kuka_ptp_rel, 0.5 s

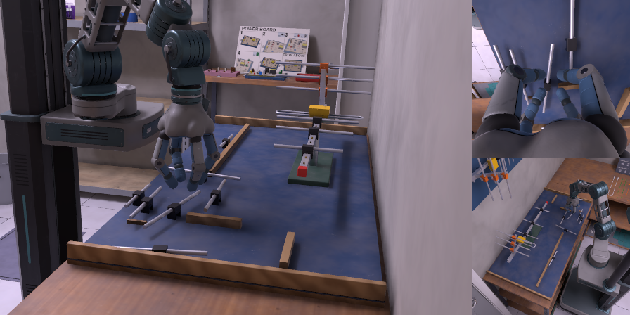R joints 80 -42 27 101 -1 52 13, 403 -408 84, 0 1 -100, 63 -77 0, 37, tips 0 -28 158, 28 0 157, 0 28 158, -28 0 158. Torso joints 583. Base. Camera 696 -1387 445, -18 94 -29, 98 20 3

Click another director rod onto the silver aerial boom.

PTP_REL {A1 0.47, A2 3.67, A3 3.55, A4 -2.51, A5 0.27, A6 -0.83, A7 2.16}
GRIP(37.7)
